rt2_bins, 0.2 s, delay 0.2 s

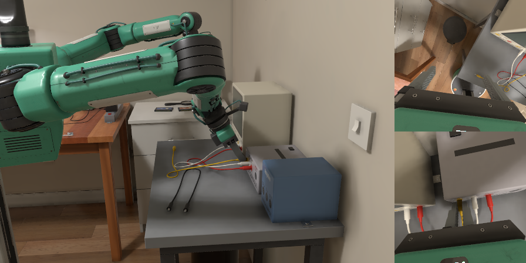R 657 -156 51, 49 -14 -86, -28 -96 0, 10. L 639 254 252, 0 0 -100, 0 -100 0, 110. Base. Camera 189 -1093 470, 31 90 -30, 94 -33 -2

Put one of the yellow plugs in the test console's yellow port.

0 128 128 128 128 128 129 199 128 128 128 128 128 128 0 128 128 128
